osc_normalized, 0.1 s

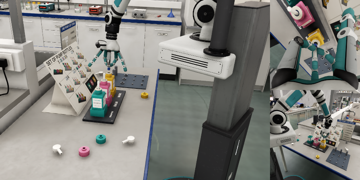R 559 84 173, -6 18 -98, 60 -78 -18, 5, tips 0 -10 132, 100 -32 140, 6 8 132, -7 8 132, -92 -30 144. Base. Camera -357 1007 633, 56 -71 -42, -77 -63 4

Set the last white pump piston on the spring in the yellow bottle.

[0.000, -0.002, -0.015, 0.009, 0.005, 0.000, 0.98, 0.000, 0.000, 0.000, 0.000, 0.000, 0.000, 0.000, 0.000, 0.000, 0.000, 0.000, 0.000, 0.000, 0.000, 0.000, 0.000, 0.000, 0.000]
